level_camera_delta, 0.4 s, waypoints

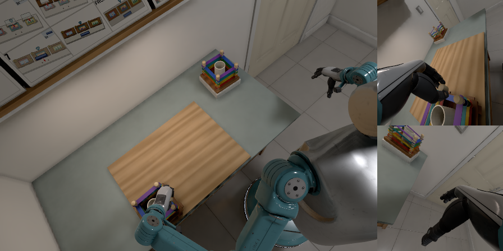R 514 901 610, 0 100 0, -32 0 95, 96, tips 15 -12 123, 21 106 124, 4 106 125. L -180 895 117, 0 100 4, -8 4 -100, 16, tips 14 -30 124, 21 -61 125, 4 -61 125. Base. Camera 1070, -11 89 44, 99 12 0

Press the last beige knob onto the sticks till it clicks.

R500500500500500500500 L423489414499463500485t500496499i500504499m500500500
